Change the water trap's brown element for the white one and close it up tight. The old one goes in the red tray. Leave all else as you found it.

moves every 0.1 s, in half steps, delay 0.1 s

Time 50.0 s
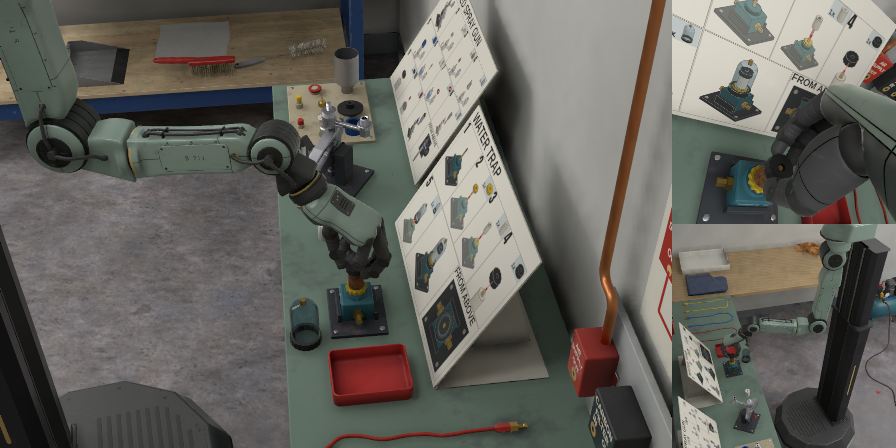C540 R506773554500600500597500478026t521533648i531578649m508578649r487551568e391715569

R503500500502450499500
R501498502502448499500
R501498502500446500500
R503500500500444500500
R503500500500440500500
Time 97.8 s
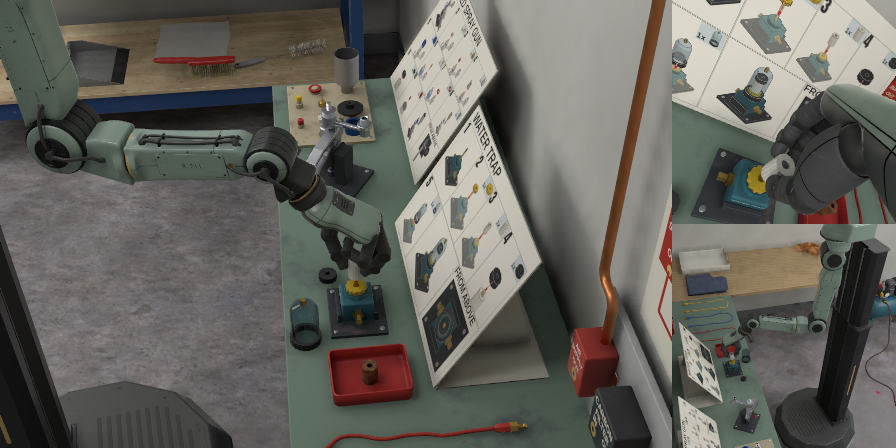C540 R506774554500600501599500487019t520537648i530575649m508575650r486552568e391714569

R500520500
R500510500
hold
hold
Rt500504499m500498499
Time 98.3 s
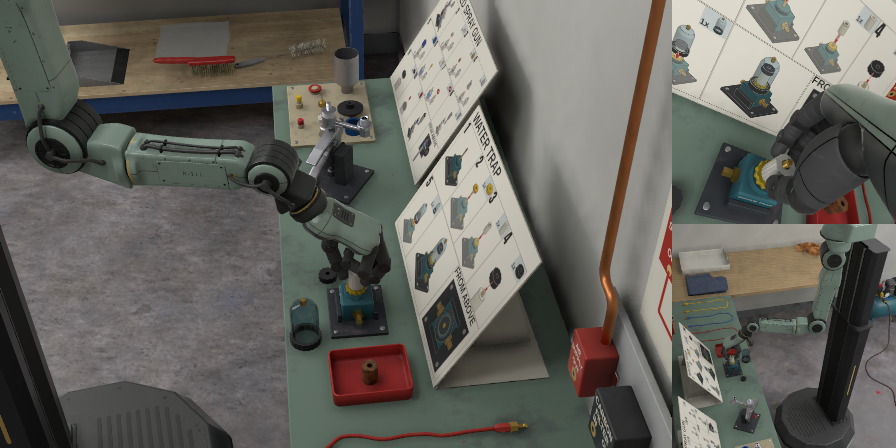C540 R506778554500600501599500487019t520537648i530575649m508575649r486552568e391714569

Rt500501500i500499500m500499500
Rt500499500i500501500m500501500
R500502500500498500500
Rt500499500i500501500m500501500
R500498500t500499500i500502500m500501500
R500482500t500497500i500503500m500503500
R498462501t500493500i500507500m500508500r500498503
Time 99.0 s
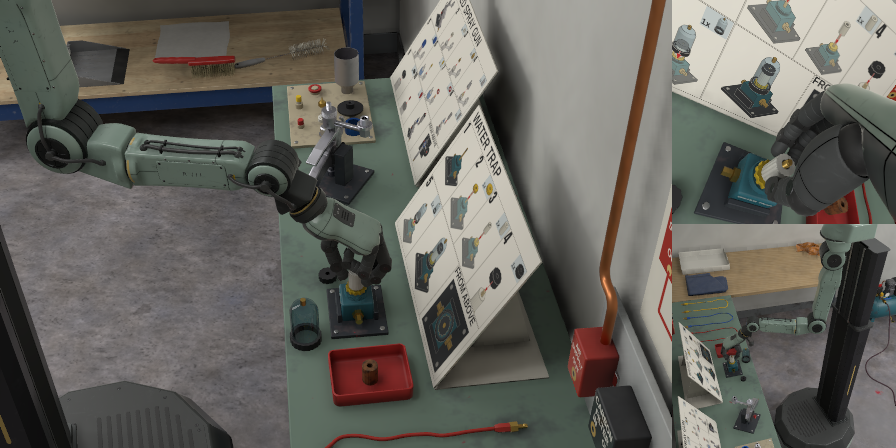C540 R506776554500600500599500488024t519534648i530578649m508577650r486552568e391714569

R492444512500490500500t500492500i500508500m500509500r500497507
R484440527500476500500m500507500r500497508
R471474552500460500500r500499507
R460516569500448500500r500500505
R457546572501442502500
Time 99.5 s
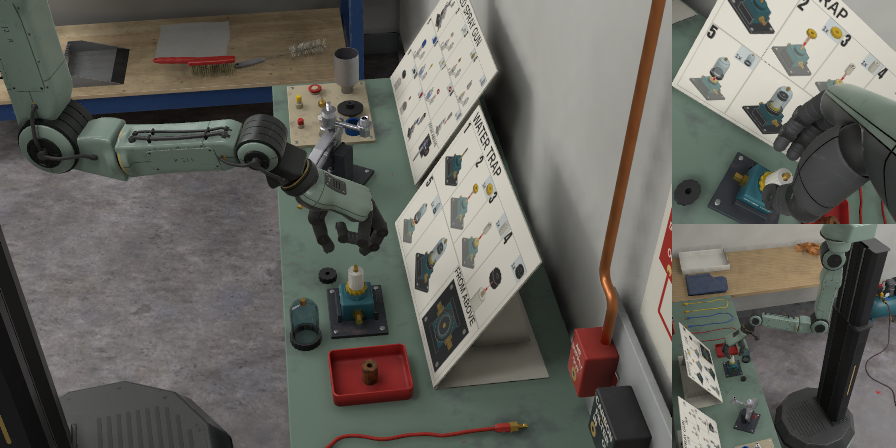C540 R500768564501600500599499516040t519527648i530586649m508587650r486549578e386715570

R461564565501440502500
R472574551501440502500t500499500
R480574535503442500500
R489560520503444500500
R494544508503452500500
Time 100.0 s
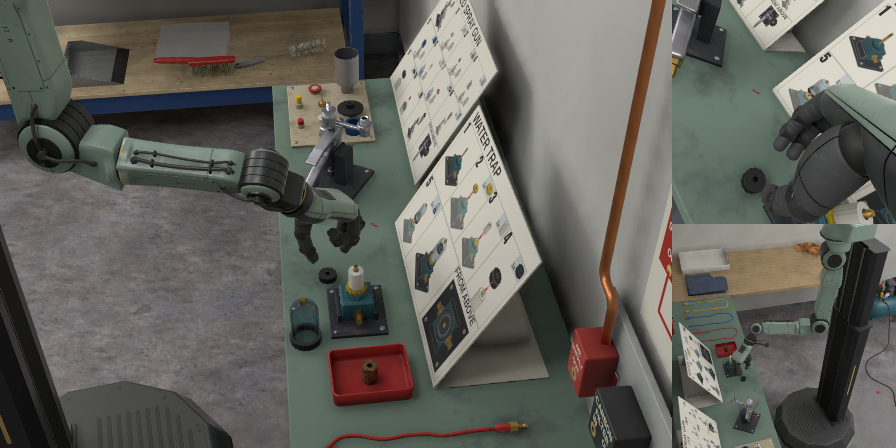C540 R492786576500600500575500566041t519526648i530586649m508587650r486549579e390715569

R500524503502472499500
R500508500500490500500
hold
hold
R500512500t500501500m500499500
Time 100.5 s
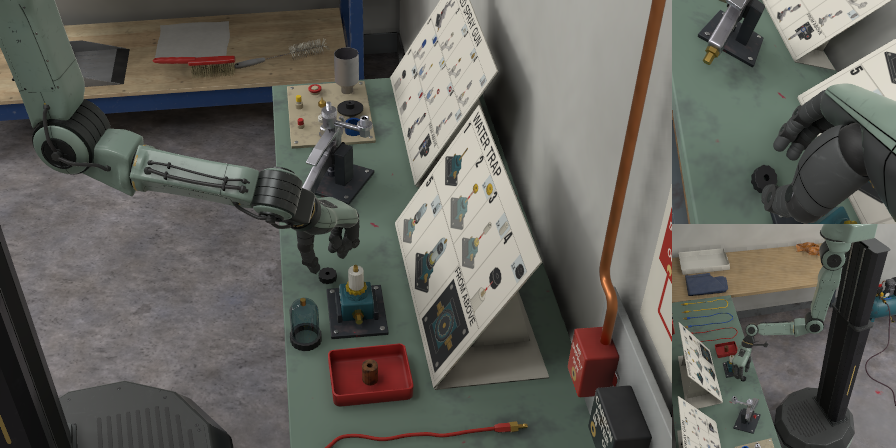C540 R492789577500600500566500575041t519526648i530586649m508587650r486549579e394714568

R502526499t500502500
R502532499t501506499i500498500m500497499r500500497
R502532499t500499500i500501500m500500501r500500501
R500526500t500502500i500499500m500499500r500499500
R500518500t500497501i500500501m500501500r500500502
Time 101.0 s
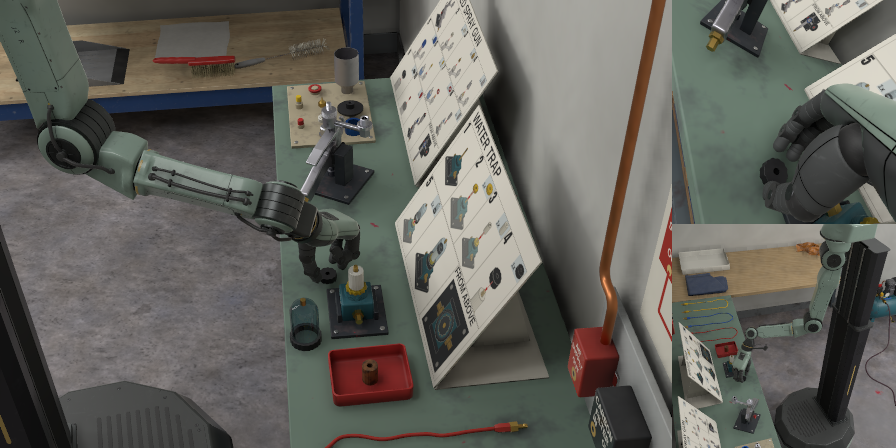C540 R493797576500600500566500575038t520528648i530586649m508585650r486549579e396714567

hold
Rm500501500
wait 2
Rt500503500i501495499m500497500
Rt500505500i501494499m500496500
Ri500494500m500496500
